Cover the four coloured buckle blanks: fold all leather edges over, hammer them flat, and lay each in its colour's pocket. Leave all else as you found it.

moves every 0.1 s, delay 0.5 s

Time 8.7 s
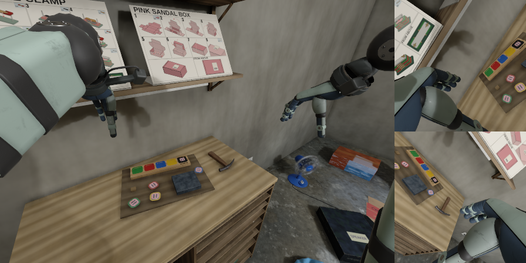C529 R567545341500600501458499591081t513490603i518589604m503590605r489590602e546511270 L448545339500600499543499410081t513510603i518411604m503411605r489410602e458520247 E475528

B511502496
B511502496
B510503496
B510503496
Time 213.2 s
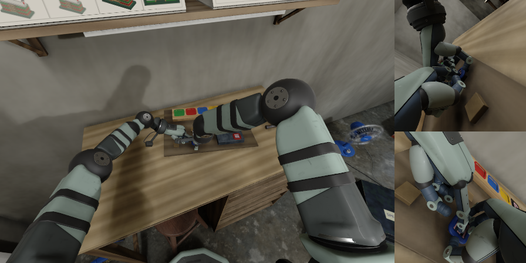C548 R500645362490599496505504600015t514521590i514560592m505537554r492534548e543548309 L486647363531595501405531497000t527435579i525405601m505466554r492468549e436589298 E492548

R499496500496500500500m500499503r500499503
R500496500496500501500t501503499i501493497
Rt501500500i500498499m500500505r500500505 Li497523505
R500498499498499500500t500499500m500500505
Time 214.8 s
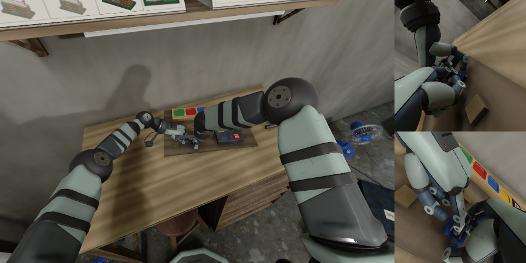C548 R499644363489599494505506600018t514518590i514561591m505536562r492534556e543548309 L486646363531595501405531497000t527435579i524410602m505466554r492468549e436588299 E492548

R500491499 L470496495i502482497
R500496499 L484499496i502488497
L497499498i501494498
hold
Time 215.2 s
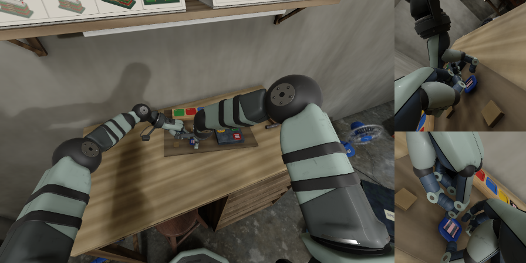C548 R499640362489599494505506600025t513513590i513566591m505536562r492534556e544545307 L480637362528596501404528497000t527435580i522424606m505466554r492468549e432577298 E492548

R501499499
hold
hold
R500499500
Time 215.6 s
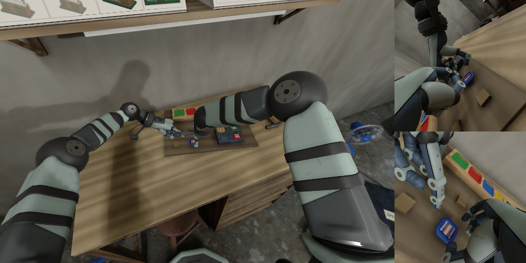C548 R499638362489599494505506600025t513513590i513566592m505536562r492534556e545544307 L474637362528596501404528497000t527435579i524409603m505466554r492468549e428576297 E492548

hold
hold
hold
R496506499502501494500
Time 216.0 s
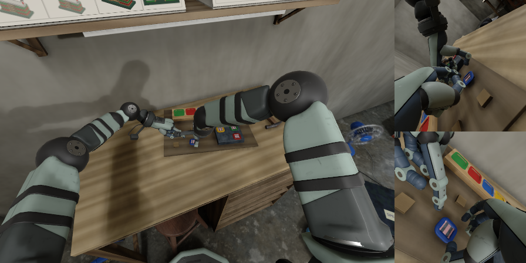C548 R499638362489599494505506600025t513513590i513566592m505536562r492534556e544544307 L474637362528596501404528497000t527435579i524408602m505466554r492468549e427576297 E492548

R493512499504502489500
R492513498503502491500
R496510499
hold
hold
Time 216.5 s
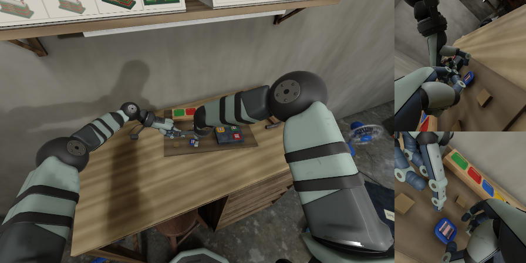C548 R499638363490599495505506600025t513513590i513566592m505536562r492534556e542544307 L474637362528596501404528497000t527435579i524408602m505466554r492468549e427576297 E492548

hold
Rt500502500i500496500
Rt501506500i501493500
R501500499t501509500i501490500
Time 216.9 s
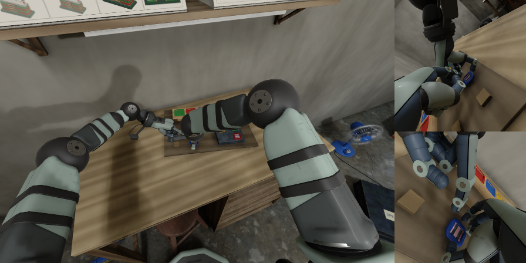C548 R497644363500600498508502600025t513513590i513566592m505536562r492534556e535548307 L474637362528596501404528497000t527435579i524408602m505466554r492468549e428576297 E492548

Rt501509500i501489500
Rt501504501i500497500
Rt499497500i500498499
Rt500499498i501497497m500500498r500500498
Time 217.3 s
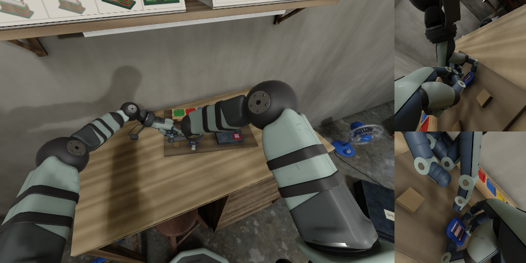C548 R497643363500600498508502600022t513515590i514563592m505536562r492534556e534548307 L474637362528596501404528497000t527435579i524408602m505466554r492468549e428576297 E492548

Rm500500497
Rt501504499i501495499r500500497
Rt500504500m500500497
Rt500504500r500500498
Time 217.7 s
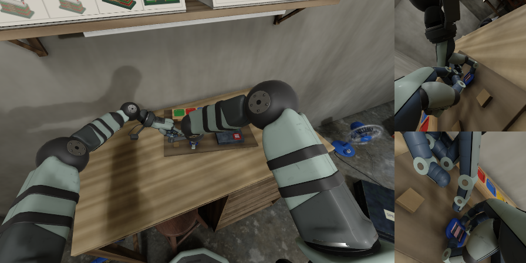C548 R497643363500600498508502600016t514519591i514559593m505536562r492534556e534548307 L474637362528596501404528497000t527435579i524408602m505466554r492468549e427577297 E492548

Rt500504499i501494498m500500497r500500498
Rt500505498i501493497r500500498
R500499499
R500495499i501492497m500500497r500500498
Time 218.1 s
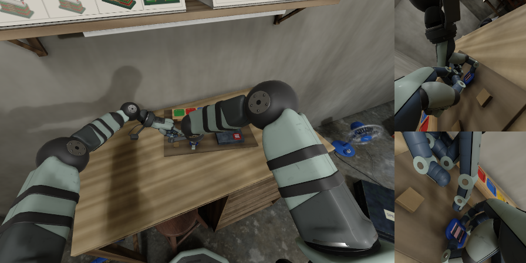C548 R497644363500600498508502600017t514517590i514558591m505536560r492534553e534548307 L474637362528596501404528497000t527435579i524408602m505466554r492468549e427576297 E492548

R500491499
R501487499
R506486499501499500500m500501499r500501498
R513484500501498500500
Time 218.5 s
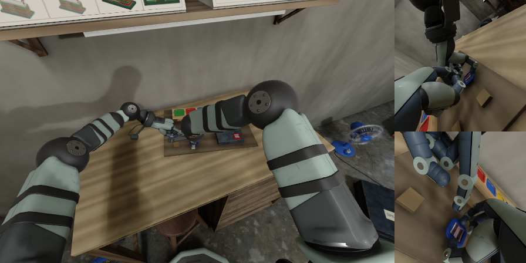C548 R497643363500600498508502600016t514518591i514558592m505536557r492534551e534548307 L474637362528596501404528497000t527435579i524408602m505466554r492468549e427577297 E492548

R524486502500497500500
R535492503500494500500
R542497503500492500500m500501499r499501499
R544499503499492501500
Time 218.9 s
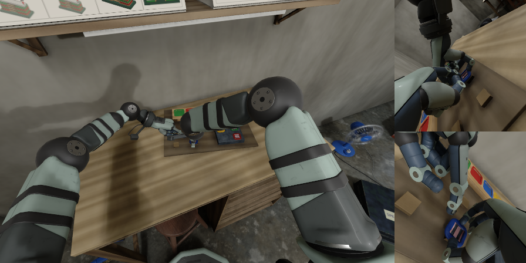C548 R498639363500600498507502600016t514518591i514558592m505537554r492534549e536545306 L474637362528596501404528497000t527435579i524408602m505466554r492468549e428576297 E492548

R542500503499493501500
R537501502500494500500e535502498
R531501502500495500500
R526501502500496500500
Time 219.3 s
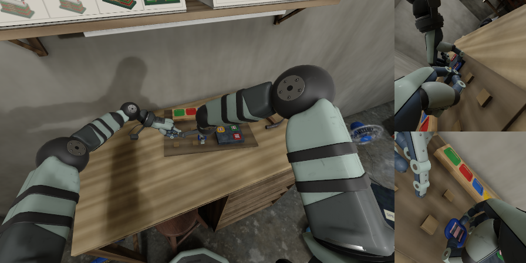C548 R511635364501600499499501600017t514518591i514558592m505538553r492535547e548539305 L474637362528596501404528497000t527435579i524408602m505466554r492468549e428576297 E492548

R519501501
R509501499
hold
R499499499
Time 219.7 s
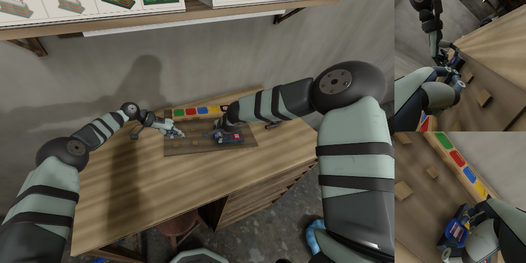C548 R526636365500600498490502599017t514518591i514558592m505538553r491536547e563538304 L474636362528596501404528497000t527435579i524408602m505466554r492468549e427576297 E492548

hold
R500501500
R500505500
R500508500
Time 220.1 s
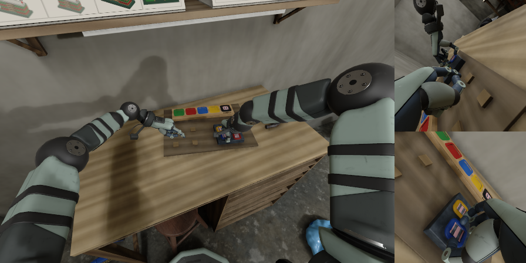C548 R532636366500600498488502599017t514518591i514558592m505538553r491536547e567539303 L474636362528596501404528497000t527435579i524408602m505466554r492468549e427576297 E492548

R499507500
R499504499
hold
Rt500503499i501496499
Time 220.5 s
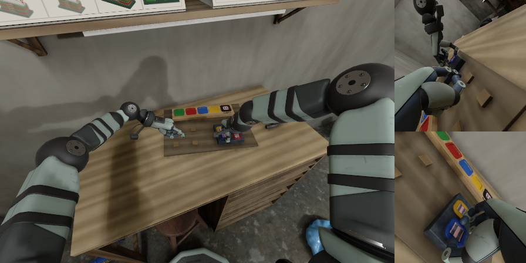C548 R532637366500600498488502599017t514518591i514558592m505538553r491536547e567539303 L474636362528596501404528497000t527435579i524408602m505466554r492468549e427576297 E492548

Rt500499500i500499500
Ri500501500
hold
Rt500498500i500502500
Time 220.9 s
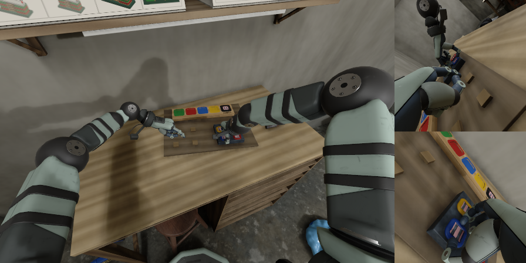C548 R531639366501600498488502599017t514518591i514558592m505538553r491536547e566541304 L474636362528596501404528497000t527435579i524408602m505466554r492468549e427576297 E492548

Ri500502500
Rt499495500i499506500
Rt498495500i498509499m500499504r500499504
Rt499497500i498510499m500500505r501498505
Rm500500505r501498506
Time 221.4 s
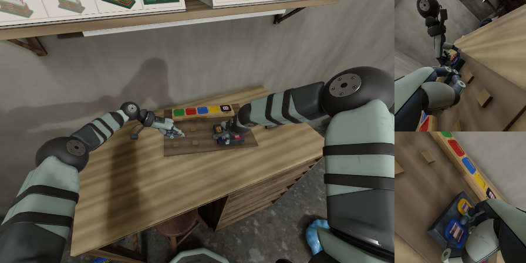C548 R531639366501600498488502599019t514517591i514559592m505538553r491536547e566541304 L474636362528596501404528497000t527435579i524408602m505466554r492468549e427576297 E492548

Ri500501500m500500505r500499505
Ri500498501m500499504
Ri500497501m500499504r500500502
Ri500497501
Ri500497500
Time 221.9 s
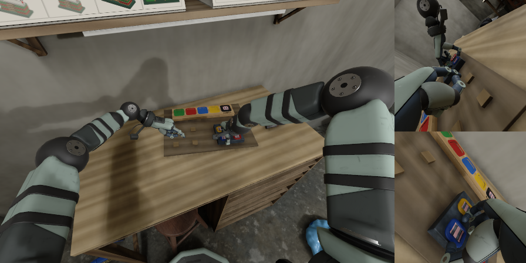C548 R531639366501600498488502599028t513512591i513569591m505538556r491535551e566541304 L474636362528596501404528497000t527435579i524408602m505466554r492468549e427576297 E492548

R501500499500499500500r500500501
hold
hold
hold
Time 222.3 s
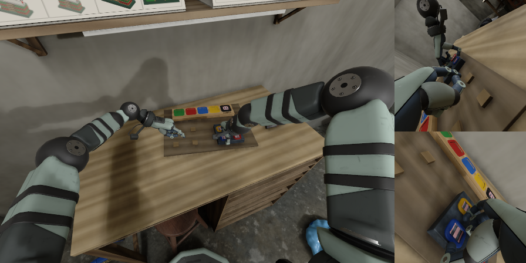C548 R531639366501600498488502599027t513512591i513567592m505537562r492534555e566541304 L474636362528596501404528497000t527435579i524408602m505466554r492468549e427576297 E492548

hold
Ri500501500
R499498499 L498495496
R499494499 L493483493
R500489499 L489470489
R500484499 L485461486
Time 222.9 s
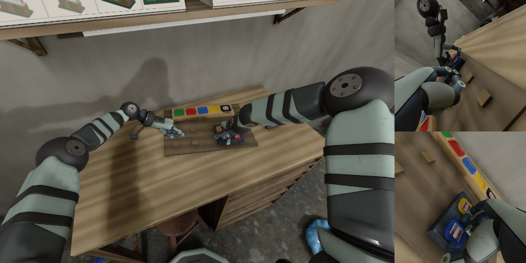C548 R532639366501600498487502599026t513512591i513565591m505537562r492534556e567541304 L474636362528596501404528497000t527435579i524408602m505466554r492468549e427576297 E492548

R500480498 L484459484
R500474499 L484460485
R500470499 L486464487
R500470500 L489469489
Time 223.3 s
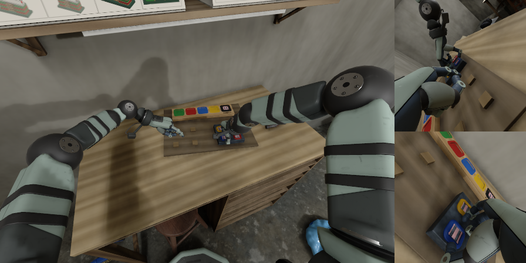C548 R531637366500600498487502599027t513512591i513566591m505537562r492534556e567539303 L471630359528596501404528497000t527435579i524408602m505466554r492468549e424569295 E492548

R500475499 L491476491
R500486499 L495487495
hold
R501500500 L501500499
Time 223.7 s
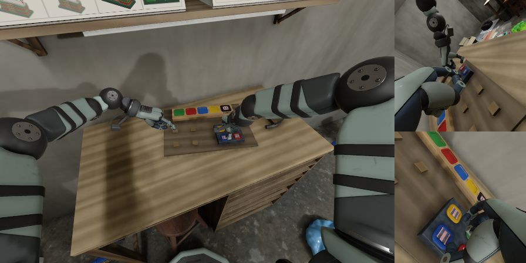C548 R531627366500600498487502599027t513512591i513566591m505537562r492534556e568534300 L465614354528596501404528497000t527435579i524408602m505466554r492468549e418554291 E492548

hold
hold
hold
hold
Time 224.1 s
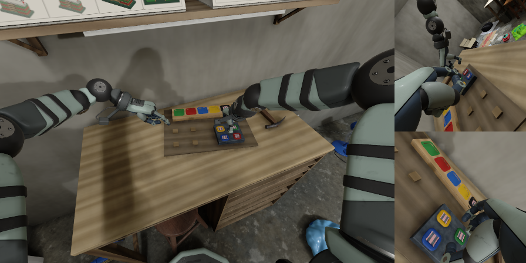C548 R531621366500600498487502599027t513512591i513566591m505537562r492534556e568530297 L462607353528596501404528497000t527435579i524408602m505466554r492468549e416550288 E492548

Rt500499501i500502502m500500501
Rt501495507i500507509m499501513r500499506
Rt501487512i502516513m498514531r499504527
Rt500481511i503516510m498540540r498530545
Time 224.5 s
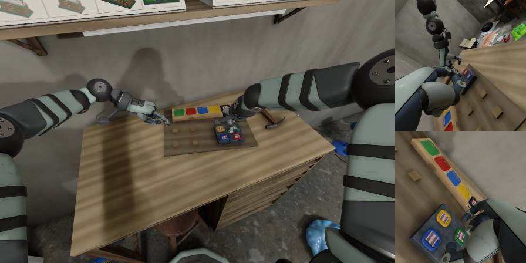C548 R531621366500600498487502599027t513512591i513566591m505537562r492534556e568530297 L462607352528596501404528497000t527435579i524408602m505466554r492468549e416550288 E492548

Rt501483506i504512504m499550529r496554539
Rt500489501i503505501m500536512r497548521
Rt499495500i502504500m500519501r501528503
Rm500508500r501513498
Rt499499500r501507498
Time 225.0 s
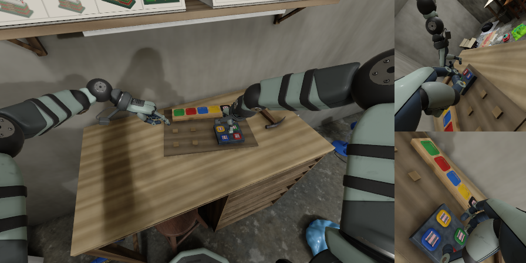C548 R532621366500600498487502599052t514501602i514582604m504548593r491537583e568530297 L462608352528596501404528497000t527435579i524408602m505466554r492468549e416550288 E492548

hold
Lt500501501
Lt499511512i498500501m500501508r500501503
Lt496534525i496501502m499493532r500503519
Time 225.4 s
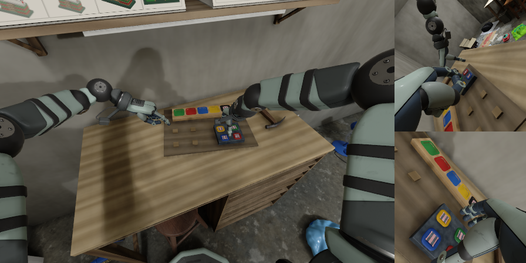C548 R532621366500600498487502599081t513490603i517589604m503586605r489584604e568530297 L462608352528596501404528497000t527435579i524408602m505466554r492468549e416550288 E492548

Lt491557525i494503502m499470547r498481547
Lt488563513m497451541r497450550
Lt489544502m496454521r498443534
Lt493526496m501469505r499456509
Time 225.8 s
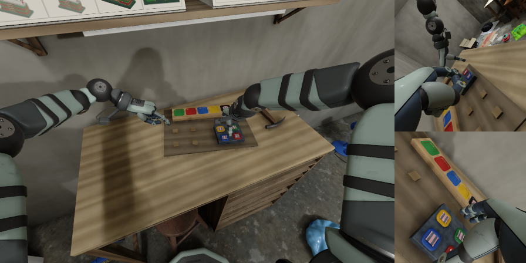C548 R531621366500600498487502599081t513489603i518588605m503589606r489590602e568530297 L462608352528596501404528497000t527435580i524408602m505466554r492468549e416550288 E492548

Lt496512497m501484500
Lr500492498
hold
hold
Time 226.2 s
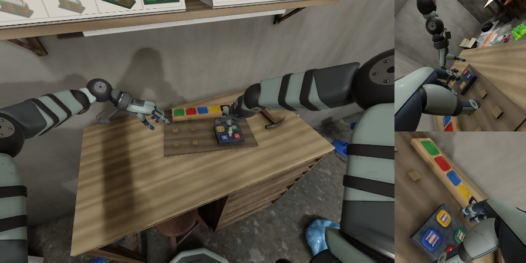C548 R531621366500600498487502599081t513489603i518588605m503589606r489590602e568530297 L462608352528596501404528497058t518492607i519410604m502434604r490442601e416550288 E492548

hold
hold
hold
hold
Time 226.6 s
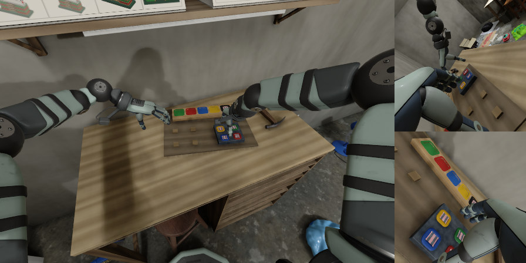C548 R531621366500600498487502599081t513489603i518588605m503589606r489590602e568530297 L462608352528596501404528497081t513510603i518410604m503410605r489410602e416550288 E492548

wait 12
B499496505
B497487516
B494476530
B492465544
B490456555
B489448564
B488443570
